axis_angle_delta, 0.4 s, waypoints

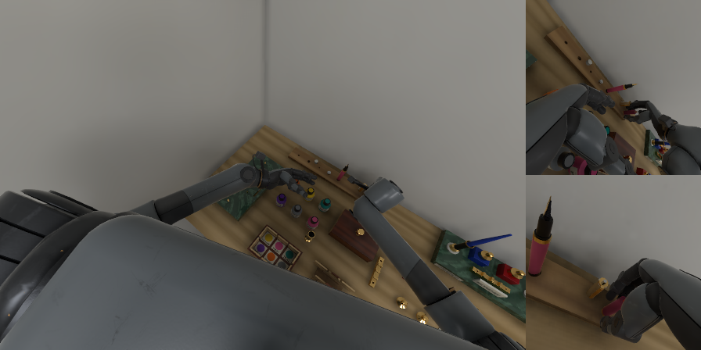R 535 -240 41, 0 0 -100, 88 -47 0, 24, tips 17 26 123, 25 67 124, 6 67 124, -13 41 67. L 441 -13 143, -18 -98 0, -81 14 57, 96, tips 17 13 122, 29 -106 123, 6 -107 124, -13 -40 67. Base. Head 20 60. Camera 113 23 730, 47 17 -87, 34 -94 0

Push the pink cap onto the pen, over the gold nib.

right position: 0.0 0.0 -0.4; rotation: 0.27 -0.96 -0.10 0.2; gripper: 2.4; thumb: 0.0 0.0 0.0; index: 0.0 0.0 0.0; middle: 0.0 0.0 0.0; ring: 0.0 0.0 -0.1
left position: 0.0 0.0 0.0; thumb: 0.0 0.0 0.0; index: 0.0 0.0 0.0; middle: 0.0 0.0 0.0; ring: 0.0 0.0 0.0
base: 0.0 0.0 0.0
head: -0.1 -0.1
